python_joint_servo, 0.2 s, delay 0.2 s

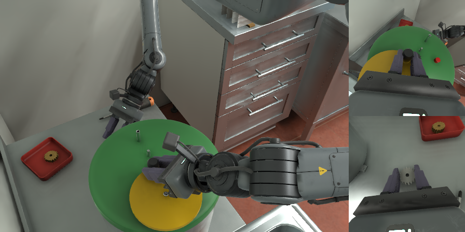R joints -13 38 -57 94 32 -14 -148, 334 -181 33, 77 21 -60, 27 -96 0, 37. L joints 23 69 -46 122 -38 5 -130, 397 154 310, 23 -77 -59, -96 -28 0, 23. Torso joints 473. Base. Camera 619 501 920, -42 -53 -74, -78 62 0
right.servo_j([-0.231, 0.667, -0.992, 1.646, 0.561, -0.251, -2.590])
right.gripper.move(0.037)
left.servo_j([0.397, 1.202, -0.808, 2.136, -0.665, 0.087, -2.275])
left.gripper.move(0.023)
torso.move(0.473)
base.move(0.000, 0.000, 0.000)

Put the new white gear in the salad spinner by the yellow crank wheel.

right.servo_j([-0.192, 0.825, -1.003, 1.914, 0.425, -0.363, -2.632])
right.gripper.move(0.000)
left.servo_j([0.398, 1.203, -0.808, 2.138, -0.666, 0.085, -2.275])
left.gripper.move(0.000)
